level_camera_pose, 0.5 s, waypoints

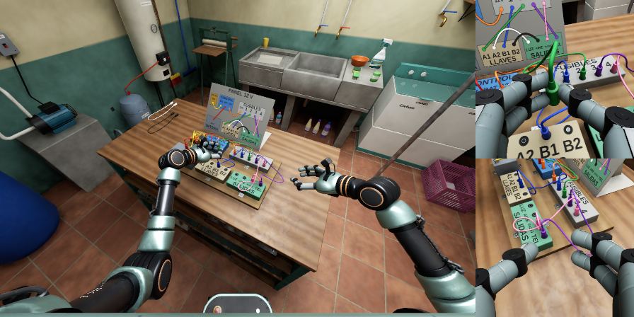R 218 505 369, -52 57 63, 77 0 64, 32, tips 0 -25 146, 12 24 147, -12 24 147. L -86 540 544, 58 44 69, 73 11 -68, 5, tips 0 10 145, 12 -11 146, -12 -12 147. Base. Head 0 48. Camera 747, 0 74 67, 100 0 0
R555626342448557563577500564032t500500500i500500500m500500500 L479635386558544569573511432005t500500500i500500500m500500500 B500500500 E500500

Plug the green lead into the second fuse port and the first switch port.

R554626342448557563577500564031 L478635386559543568572510431000t500483491i500514494m500515494 B498486509
